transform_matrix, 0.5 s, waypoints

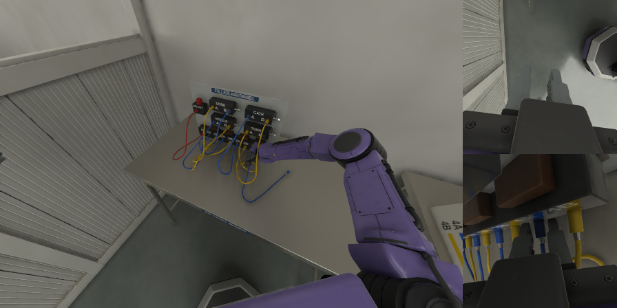R 724 -260 67, 75 2 -66, -48 -66 -57, 22. L 535 566 382, 19 -19 -96, -71 -71 0, 25. Base. Head -11 46. Camera 129 -15 692, 68 -13 -72, -19 -98 0
right matrix: 0.450 -0.484 0.750 0.724 -0.751 -0.660 0.025 -0.260 0.483 -0.574 -0.661 0.067; gripper: 0.022
left matrix: 0.679 -0.708 0.194 0.535 -0.681 -0.706 -0.195 0.566 0.275 0.000 -0.961 0.382; gripper: 0.025
base: 0.000 0.000 0.000
head: -0.194 0.801

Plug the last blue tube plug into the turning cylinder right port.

right matrix: 0.473 -0.401 0.784 0.689 -0.741 -0.663 0.108 -0.295 0.477 -0.632 -0.611 0.092; gripper: 0.025
left matrix: 0.678 -0.708 0.197 0.534 -0.682 -0.706 -0.192 0.566 0.274 -0.004 -0.962 0.383
head: -0.193 0.801
